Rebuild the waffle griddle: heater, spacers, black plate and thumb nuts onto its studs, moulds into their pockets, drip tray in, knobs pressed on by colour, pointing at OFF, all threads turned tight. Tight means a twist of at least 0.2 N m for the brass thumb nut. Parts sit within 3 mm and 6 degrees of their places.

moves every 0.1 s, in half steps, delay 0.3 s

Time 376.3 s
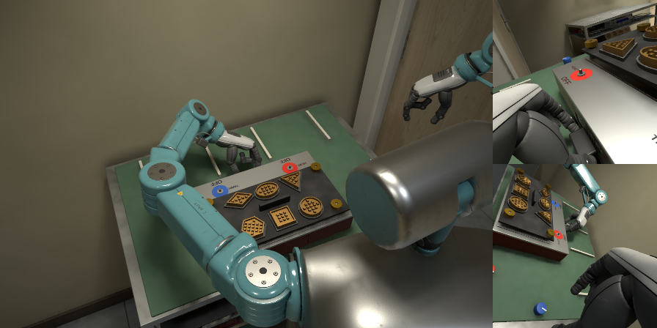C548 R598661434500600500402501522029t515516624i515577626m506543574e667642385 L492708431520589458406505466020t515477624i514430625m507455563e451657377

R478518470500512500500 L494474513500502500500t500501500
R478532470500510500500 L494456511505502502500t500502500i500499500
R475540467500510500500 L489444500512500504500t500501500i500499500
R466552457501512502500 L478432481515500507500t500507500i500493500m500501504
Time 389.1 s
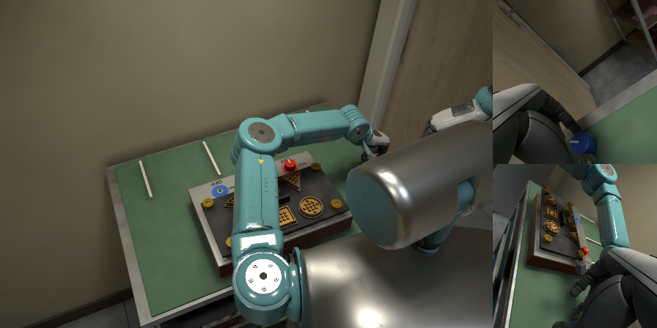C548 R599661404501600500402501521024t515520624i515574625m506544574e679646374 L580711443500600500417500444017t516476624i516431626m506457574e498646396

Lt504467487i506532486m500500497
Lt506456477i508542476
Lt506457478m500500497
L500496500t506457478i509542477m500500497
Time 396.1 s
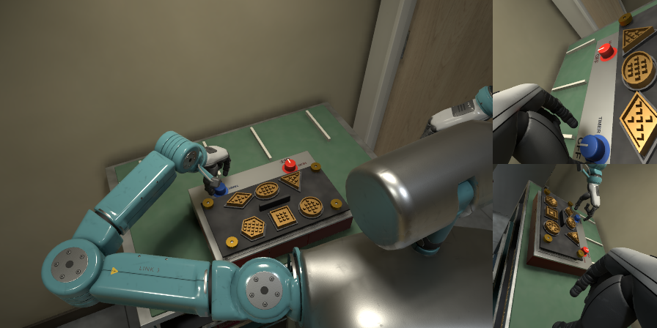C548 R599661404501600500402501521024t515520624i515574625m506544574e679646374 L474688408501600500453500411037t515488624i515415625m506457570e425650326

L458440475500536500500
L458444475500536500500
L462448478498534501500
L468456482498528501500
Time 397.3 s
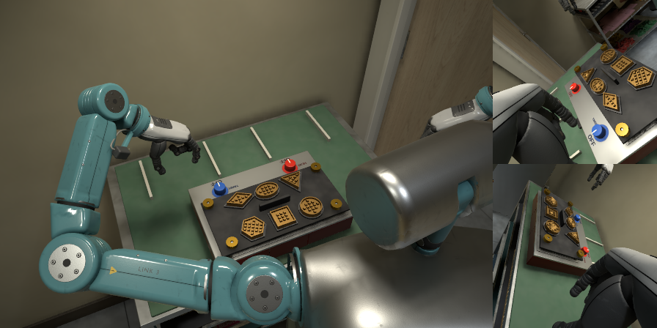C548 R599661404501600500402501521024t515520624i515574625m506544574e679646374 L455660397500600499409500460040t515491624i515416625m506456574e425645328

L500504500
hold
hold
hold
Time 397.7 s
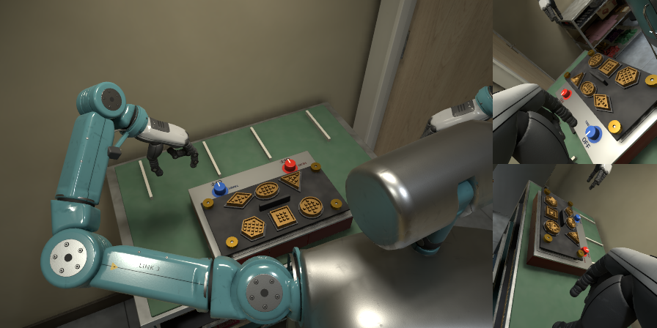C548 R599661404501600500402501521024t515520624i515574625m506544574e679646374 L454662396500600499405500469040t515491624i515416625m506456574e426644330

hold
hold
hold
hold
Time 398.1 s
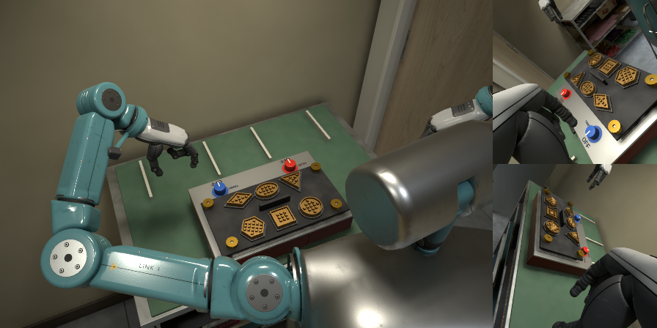C548 R599661404501600500402501521024t515520624i515574625m506544574e679646374 L454662396500600499405500469040t515491624i515416625m506456574e426644330

hold
hold
hold
hold
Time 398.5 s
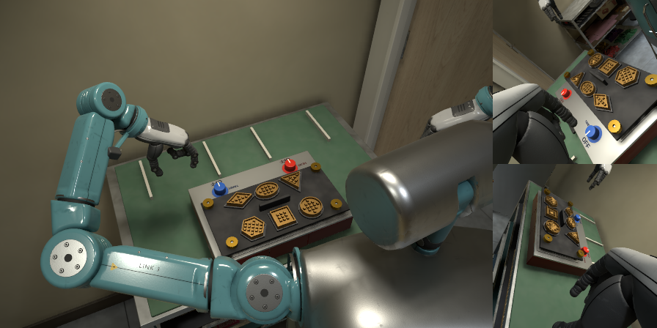C548 R599661404501600500402501521024t515520624i515574625m506544574e679646374 L454662396500600499405500469040t515491624i515416625m506456574e426644330

done
